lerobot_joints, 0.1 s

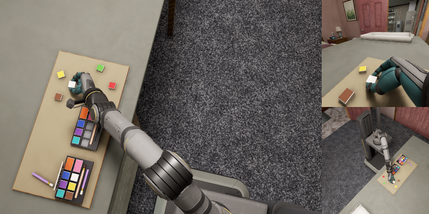R joints 32 41 -1 91 41 -11 26, 594 -337 23, 73 6 -68, 8 -100 -1, 10, tips 13 23 104, 13 55 105, 5 36 61. Torso joints 539. Base. Camera 241 -71 1048, 5 -24 -97, -97 -22 1
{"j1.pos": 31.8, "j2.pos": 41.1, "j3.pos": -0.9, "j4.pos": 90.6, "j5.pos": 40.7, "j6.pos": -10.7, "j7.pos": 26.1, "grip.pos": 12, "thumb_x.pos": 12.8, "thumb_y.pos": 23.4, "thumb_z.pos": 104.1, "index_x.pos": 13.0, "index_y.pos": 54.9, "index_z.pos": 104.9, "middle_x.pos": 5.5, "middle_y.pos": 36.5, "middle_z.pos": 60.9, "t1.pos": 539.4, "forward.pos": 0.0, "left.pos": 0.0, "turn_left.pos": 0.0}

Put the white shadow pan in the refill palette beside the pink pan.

{"j1.pos": 28.7, "j2.pos": 36.7, "j3.pos": -4.0, "j4.pos": 94.6, "j5.pos": 43.2, "j6.pos": -10.2, "j7.pos": 24.9, "grip.pos": 0, "thumb_x.pos": 12.7, "thumb_y.pos": 29.1, "thumb_z.pos": 102.8, "index_x.pos": 13.7, "index_y.pos": 49.9, "index_z.pos": 103.6, "middle_x.pos": 5.5, "middle_y.pos": 36.5, "middle_z.pos": 57.9, "t1.pos": 539.4, "forward.pos": -0.1, "left.pos": -0.1, "turn_left.pos": 0.0}
